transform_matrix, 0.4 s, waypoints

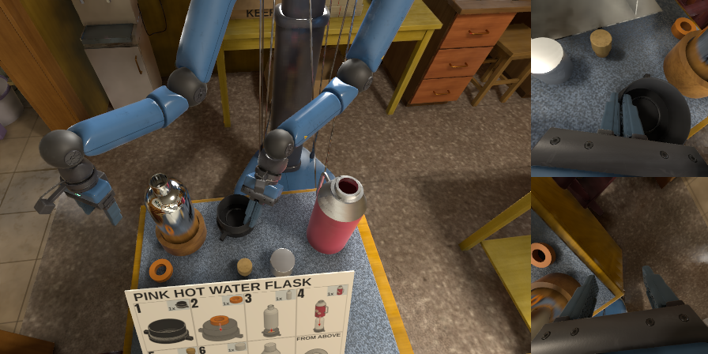R 467 -591 112, 9 -5 -100, -46 -89 0, 70. L 493 -222 53, 52 -37 -77, -57 -82 0, 7. Base. Camera 873 -241 797, -57 8 -82, 11 99 2
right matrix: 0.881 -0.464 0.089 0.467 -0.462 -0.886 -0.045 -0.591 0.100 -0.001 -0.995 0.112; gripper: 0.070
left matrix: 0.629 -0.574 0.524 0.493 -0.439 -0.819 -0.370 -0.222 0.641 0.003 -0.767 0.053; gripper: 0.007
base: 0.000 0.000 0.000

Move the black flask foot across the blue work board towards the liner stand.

left matrix: 0.631 -0.574 0.522 0.493 -0.438 -0.819 -0.371 -0.222 0.641 0.005 -0.768 0.051; gripper: 0.034
